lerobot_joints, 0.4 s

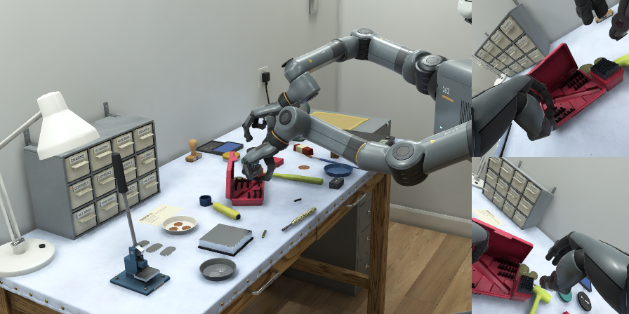R joints 75 89 -74 109 -129 63 -98, 613 -324 143, 24 -5 -97, 84 -49 24, 34, tips 17 22 123, 26 72 124, 6 72 125, -13 40 67. L joints 67 1 -56 63 28 -72 51, 650 -177 61, 1 0 -100, -95 31 0, 0, tips 17 -37 107, 24 -53 108, 6 -45 64, -14 -42 57. Torso joints 548. Camera 1025 1454 760, -18 -92 -35, -98 20 -4
{"right_j1.pos": 75.2, "right_j2.pos": 89.4, "right_j3.pos": -73.6, "right_j4.pos": 108.6, "right_j5.pos": -128.8, "right_j6.pos": 63.3, "right_j7.pos": -98.4, "right_grip.pos": 35, "right_thumb_x.pos": 17.0, "right_thumb_y.pos": 21.7, "right_thumb_z.pos": 123.4, "right_index_x.pos": 25.8, "right_index_y.pos": 72.1, "right_index_z.pos": 124.4, "right_middle_x.pos": 5.6, "right_middle_y.pos": 71.6, "right_middle_z.pos": 124.6, "right_ring_x.pos": -13.1, "right_ring_y.pos": 40.4, "right_ring_z.pos": 66.6, "left_j1.pos": 66.6, "left_j2.pos": 0.9, "left_j3.pos": -55.6, "left_j4.pos": 63.3, "left_j5.pos": 27.6, "left_j6.pos": -71.8, "left_j7.pos": 51.1, "left_grip.pos": 0, "left_thumb_x.pos": 17.1, "left_thumb_y.pos": -36.6, "left_thumb_z.pos": 107.0, "left_index_x.pos": 24.5, "left_index_y.pos": -53.2, "left_index_z.pos": 108.4, "left_middle_x.pos": 5.6, "left_middle_y.pos": -44.7, "left_middle_z.pos": 63.5, "left_ring_x.pos": -13.5, "left_ring_y.pos": -42.4, "left_ring_z.pos": 56.7, "t1.pos": 548.3}

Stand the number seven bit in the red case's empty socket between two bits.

{"right_j1.pos": 75.2, "right_j2.pos": 89.4, "right_j3.pos": -73.6, "right_j4.pos": 108.6, "right_j5.pos": -128.7, "right_j6.pos": 63.3, "right_j7.pos": -98.4, "right_grip.pos": 36, "right_thumb_x.pos": 16.9, "right_thumb_y.pos": 21.8, "right_thumb_z.pos": 123.5, "right_index_x.pos": 25.7, "right_index_y.pos": 72.2, "right_index_z.pos": 124.4, "right_middle_x.pos": 5.6, "right_middle_y.pos": 71.7, "right_middle_z.pos": 124.7, "right_ring_x.pos": -13.3, "right_ring_y.pos": 40.4, "right_ring_z.pos": 66.7, "left_j1.pos": 64.4, "left_j2.pos": 1.9, "left_j3.pos": -56.7, "left_j4.pos": 65.9, "left_j5.pos": 24.7, "left_j6.pos": -70.6, "left_j7.pos": 52.9, "left_grip.pos": 0, "left_thumb_x.pos": 18.1, "left_thumb_y.pos": -40.5, "left_thumb_z.pos": 105.0, "left_index_x.pos": 24.5, "left_index_y.pos": -49.6, "left_index_z.pos": 106.3, "left_middle_x.pos": 5.6, "left_middle_y.pos": -44.3, "left_middle_z.pos": 63.8, "left_ring_x.pos": -13.4, "left_ring_y.pos": -42.4, "left_ring_z.pos": 56.6, "t1.pos": 548.3}
